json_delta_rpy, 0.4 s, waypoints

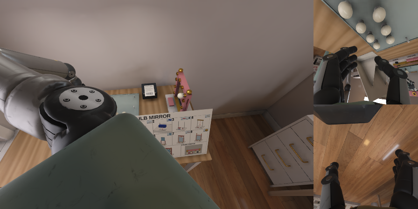R 92 -351 411, 0 -12 -99, 100 4 -1, 126, tips 0 -79 143, 23 77 145, 0 78 144, -23 78 145. L 125 569 900, 18 -51 -84, 97 24 7, 43, tips 0 31 145, 23 -29 147, 0 -29 146, -23 -29 147. Base. Head 49 53. Camera 100 57 1526, 40 45 -80, 75 -66 0

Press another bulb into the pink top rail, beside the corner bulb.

{"right": {"position": {"x": 0.0, "y": -0.1, "z": -0.1}, "thumb": {"thumb_x": 0.0, "thumb_y": -0.6, "thumb_z": -0.8}, "index": {"index_x": 0.0, "index_y": -0.1, "index_z": 0.3}, "middle": {"middle_x": 0.0, "middle_y": 0.1, "middle_z": -0.1}, "ring": {"ring_x": 0.0, "ring_y": -0.1, "ring_z": 0.1}}, "left": {"position": {"x": -59.3, "y": 43.2, "z": -47.3}, "rotation": {"roll": 3.5, "pitch": 6.5, "yaw": 8.3}, "thumb": {"thumb_x": 0.0, "thumb_y": -0.3, "thumb_z": 0.0}, "index": {"index_x": 0.0, "index_y": 0.1, "index_z": -0.3}, "middle": {"middle_x": 0.0, "middle_y": -0.4, "middle_z": 0.0}, "ring": {"ring_x": 0.0, "ring_y": -0.2, "ring_z": 0.0}}, "head": {"pan": -0.1, "tilt": 0.0}}
